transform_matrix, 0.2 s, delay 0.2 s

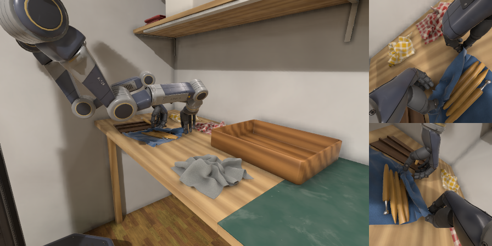R 599 -42 785, 1 3 -100, 34 94 3, 0, tips 15 41 125, 21 51 126, 5 49 125, -13 46 122, -28 49 109. L 520 91 790, -33 -6 -94, -93 -16 34, 33, tips 15 -23 125, 21 -71 126, 4 -71 125, -13 -71 121, -28 -73 109. Base. Camera 74 -766 1070, 56 78 -27, 81 -58 1
right matrix: -0.940 0.341 0.010 0.599 0.341 0.939 0.031 -0.042 0.002 0.033 -0.999 0.785; gripper: 0.000; thumb: 0.015 0.041 0.125; index: 0.021 0.051 0.126; middle: 0.005 0.049 0.125; ring: -0.013 0.046 0.122; little: -0.028 0.049 0.109
left matrix: 0.173 -0.927 -0.332 0.520 -0.985 -0.163 -0.058 0.091 -0.001 0.337 -0.941 0.790; gripper: 0.033; thumb: 0.015 -0.023 0.125; index: 0.021 -0.071 0.126; middle: 0.004 -0.071 0.125; ring: -0.013 -0.071 0.121; little: -0.028 -0.073 0.109
base: 0.000 0.000 0.000

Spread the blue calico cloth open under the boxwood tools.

right matrix: -0.940 0.341 0.010 0.599 0.342 0.939 0.031 -0.042 0.002 0.033 -0.999 0.785; thumb: 0.020 0.079 0.105; index: 0.019 0.029 0.115; middle: 0.005 0.040 0.120; ring: -0.013 0.047 0.122
left matrix: 0.173 -0.927 -0.332 0.519 -0.985 -0.163 -0.058 0.090 0.000 0.337 -0.942 0.787; ring: -0.012 -0.071 0.121
